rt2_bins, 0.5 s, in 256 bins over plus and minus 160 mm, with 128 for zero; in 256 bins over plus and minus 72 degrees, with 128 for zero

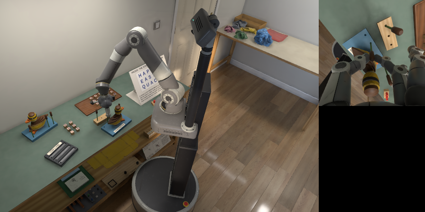R 503 -57 956, -3 -7 -100, 47 -88 5, 6, tips 0 -16 175, 30 99 175, 0 13 177, -30 95 176. Base. Camera 59 1168 2202, 5 -74 -67, -99 -14 8

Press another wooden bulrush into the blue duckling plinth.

0 128 128 131 128 128 128 255 128 114 135 128 124 129 128 150 141 128 126 128 128 128 128
